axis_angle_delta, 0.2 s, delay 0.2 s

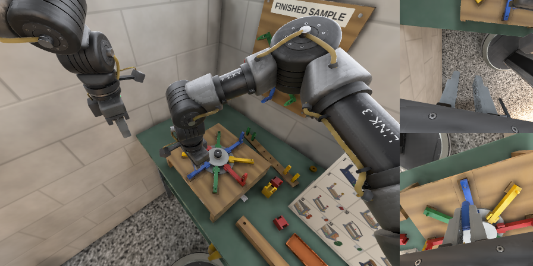R 443 14 166, 5 -7 -100, 82 58 0, 11. L 450 214 336, 0 0 -100, -86 -51 0, 24. Base. Head 0 47. Camera 130 1 667, 68 0 -73, 0 -100 0

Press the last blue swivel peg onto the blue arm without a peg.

right position: -0.9 2.5 -0.9; rotation: 0.63 -0.02 0.78 0.7; gripper: 0.0
left position: 0.0 -0.1 0.0
base: 0.0 0.0 0.0
